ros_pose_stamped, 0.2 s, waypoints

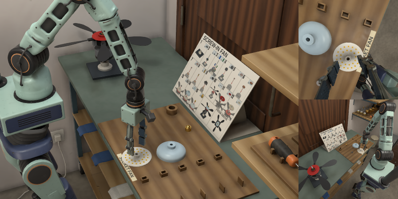R 305 -258 68, 0 0 -100, -89 -45 0, 60. Base. Camera -299 -1432 1122, 41 73 -54, 87 -49 -1
pose: {position: {x: 0.3046, y: -0.2578, z: 0.0680}, orientation: {x: -0.851, y: 0.525, z: 0.002, w: 0.001}}
gripper: {position: 0.0596}
base: {forward: 0.0000, left: 0.0000, turn_left: 0.000}

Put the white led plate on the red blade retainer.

pose: {position: {x: 0.3046, y: -0.2578, z: 0.0520}, orientation: {x: -0.851, y: 0.525, z: 0.002, w: 0.001}}
gripper: {position: 0.0396}
base: {forward: -0.0001, left: 0.0002, turn_left: 0.000}
